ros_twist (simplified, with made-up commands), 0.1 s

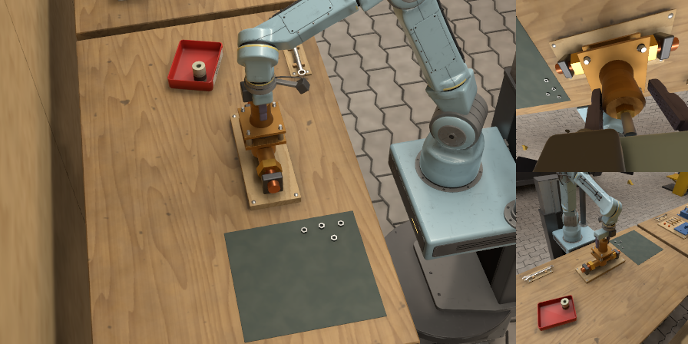R 520 -31 182, -1 0 -100, 0 -100 0, 60. Base. Camera 692 1210 1480, -8 -64 -77, -98 18 -5

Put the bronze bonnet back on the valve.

twist: {linear: {x: -0.004, y: 0.007, z: 0.104}, angular: {x: 0.00, y: 0.00, z: -0.05}}
gripper: {position: 0.060}
cmd_vel: {linear: {x: 0.000, y: 0.000}, angular: {z: 0.00}}
